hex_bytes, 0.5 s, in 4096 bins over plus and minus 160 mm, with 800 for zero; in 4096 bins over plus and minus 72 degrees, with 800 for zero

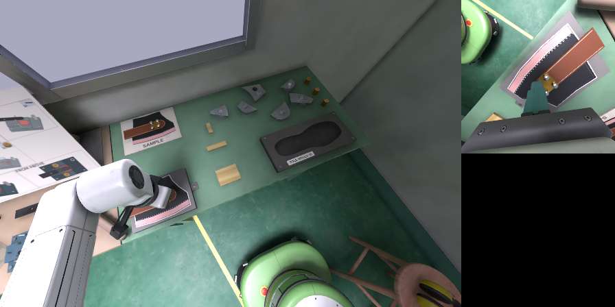R -202 495 57, -1 100 0, -97 -1 23, 0. Base. Head -22 67. Camera 552, 0 92 39, 100 0 0

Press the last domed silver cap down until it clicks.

7F77F98E9800800800FF4800800800800800
